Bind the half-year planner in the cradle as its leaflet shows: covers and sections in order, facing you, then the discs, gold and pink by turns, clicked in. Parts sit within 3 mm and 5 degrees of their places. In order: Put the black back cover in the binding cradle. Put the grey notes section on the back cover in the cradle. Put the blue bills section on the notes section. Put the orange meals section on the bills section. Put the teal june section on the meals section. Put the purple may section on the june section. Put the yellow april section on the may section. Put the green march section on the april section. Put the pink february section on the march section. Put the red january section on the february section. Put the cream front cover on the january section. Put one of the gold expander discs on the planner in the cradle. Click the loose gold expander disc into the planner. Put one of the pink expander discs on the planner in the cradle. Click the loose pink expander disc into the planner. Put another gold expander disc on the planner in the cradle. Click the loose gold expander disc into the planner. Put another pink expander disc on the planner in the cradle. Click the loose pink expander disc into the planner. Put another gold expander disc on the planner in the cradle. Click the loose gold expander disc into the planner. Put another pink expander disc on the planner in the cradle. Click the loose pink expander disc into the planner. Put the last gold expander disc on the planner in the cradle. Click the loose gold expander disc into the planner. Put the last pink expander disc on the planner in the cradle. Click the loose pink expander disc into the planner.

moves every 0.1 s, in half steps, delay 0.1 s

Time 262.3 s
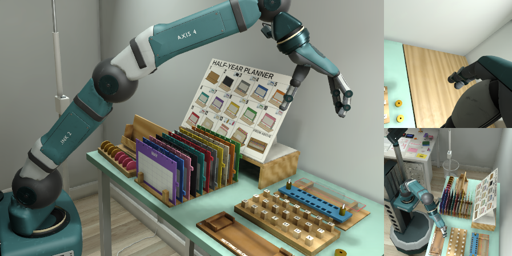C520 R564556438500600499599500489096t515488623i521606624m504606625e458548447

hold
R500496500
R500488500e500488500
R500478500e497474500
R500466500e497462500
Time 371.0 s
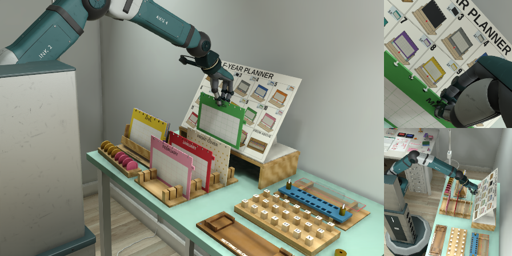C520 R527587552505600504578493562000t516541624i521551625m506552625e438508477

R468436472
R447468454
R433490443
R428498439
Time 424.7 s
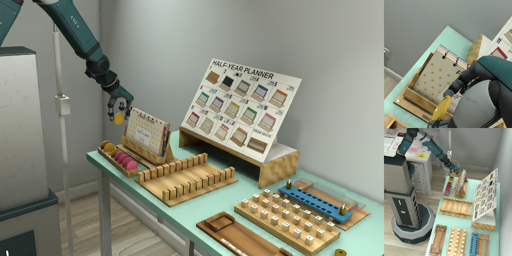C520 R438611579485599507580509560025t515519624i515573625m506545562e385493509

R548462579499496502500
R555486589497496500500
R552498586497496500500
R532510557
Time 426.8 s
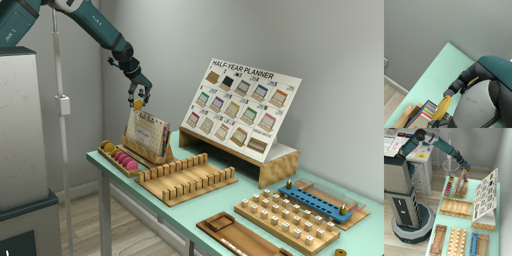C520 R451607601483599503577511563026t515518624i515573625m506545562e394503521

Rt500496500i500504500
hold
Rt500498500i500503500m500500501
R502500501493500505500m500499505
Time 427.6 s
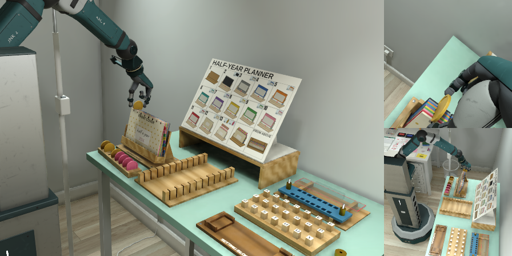C520 R451607601478598496575519563031t515515624i515578625m506544568e395505523

R500484500497500503500t500506500i500494500m500499505
R498478499t500502500i500499500
R498480499500500500500t500507499i500494499m500499500
R502490501t500504500i500495500m500501500
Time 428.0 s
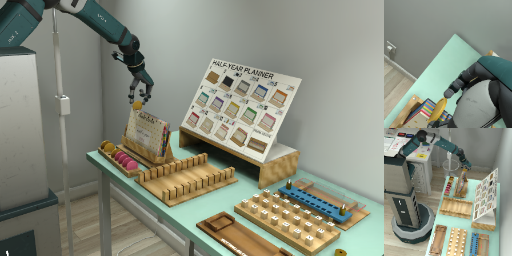C520 R451603601475597492574524562026t515518624i515575625m506543574e395506523

R505498504i500496500
R505502504t500503501i500497501m500500501
R503504503t500503500i500496500
R502508501t500504500
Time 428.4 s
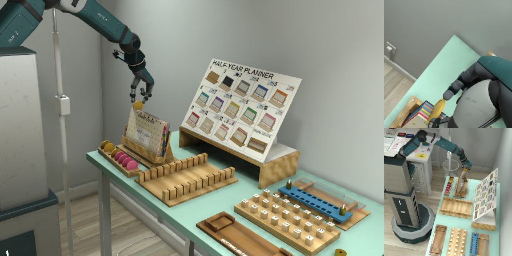C520 R452603601475597492574524562019t515523624i515570626m506544574e395506523

R500512500i500495499m500500499
R497514497t500505499i500494499m500500497
R495516496
Ri501495499m500500497
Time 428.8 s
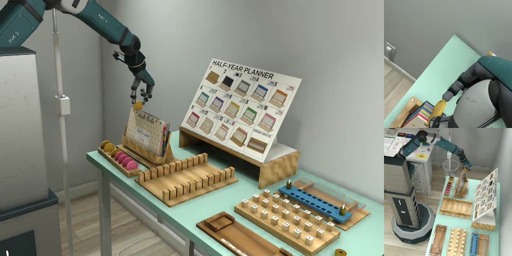C520 R452604602476597492575523562016t515524624i515568625m506543573e396506524

Rm500500497
hold
hold
R498502499
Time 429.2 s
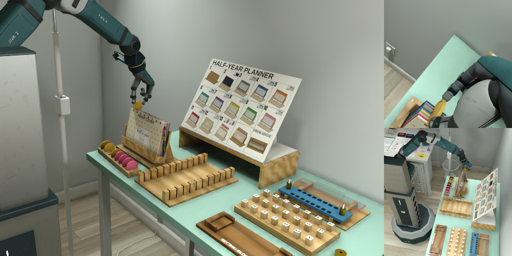C520 R452604602476597493575523562017t515524624i516568625m507543569e396506524

R502488501t500504499i500497499
R503476503t500501500i500499500
R503466500t500498500i500502500
R497466476503500497500t500488501i500512501m500500502
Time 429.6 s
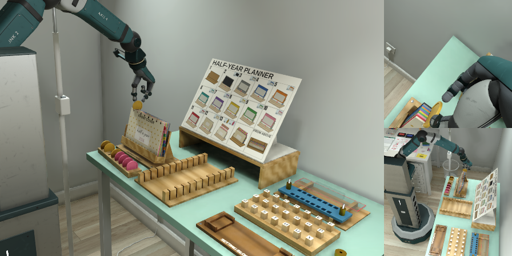C520 R452601602476597492574524562014t515526624i516566625m507543569e395506523

R494474449504500493500t500487501i500514501
R489484424505500491500m500500504
R486494410506500490500t500495500
R485500405505502488500
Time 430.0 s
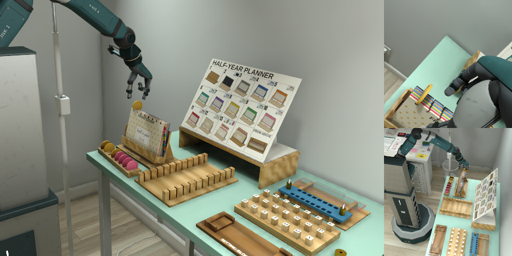C520 R451596590481598495576518563033t515514625i516580626m507543572e391498515

R487506403505502488500m500500501
R487530414504502490500
R490556427502502491500
R493574441501502493500
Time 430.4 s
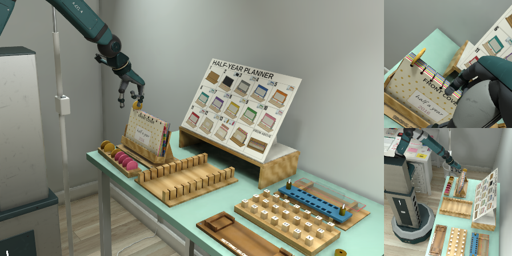C520 R448599573489599499578509562034t515513625i516581626m506543574e384491503

R494584449502504494500
R494588452502504494500
R496586454501502493500
R494586455500502494500
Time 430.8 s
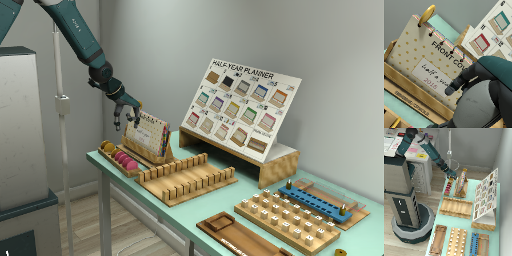C520 R446618561494600501580504560034t515513625i516581626m506543574e389493505

R494582455501504496500
R495564463501504496500
R497542476501502496500
R498522487
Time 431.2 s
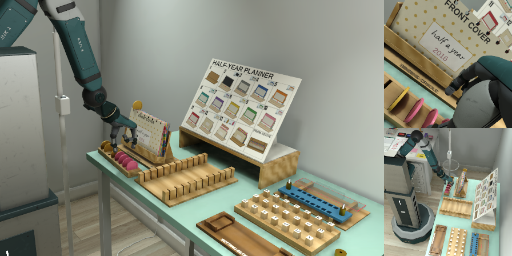C520 R445633553497600502581501559034t515513625i516581626m506543574e398499510

hold
hold
hold
R501518498
R501534498
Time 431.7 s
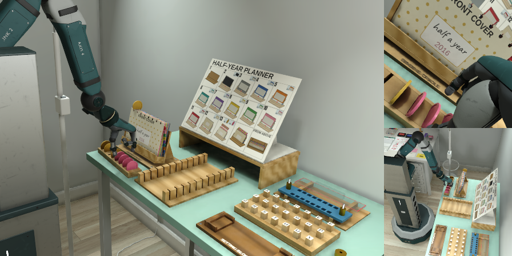C520 R445635552498600502581500559034t515513625i516581626m506543574e400501511

R501534498498498499500
R500526500
R500516500500500500500
R500510500
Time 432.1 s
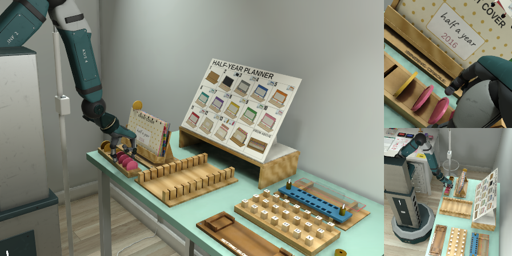C520 R445642551499600502580500559034t515513625i516581626m506543574e404505514

hold
hold
Rt500505500i500495500
hold
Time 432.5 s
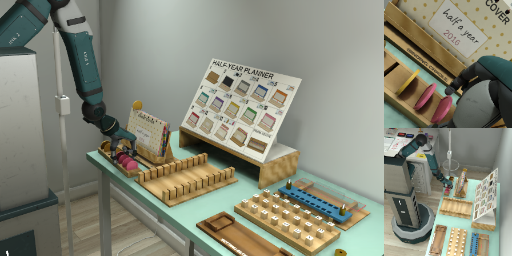C520 R445643551498600502581500559034t515513625i516581626m506543574e405506515

Rt500505500i500495500
Rt500504500i500494500
Rt500504500i500494500
Rt500499500i500494500
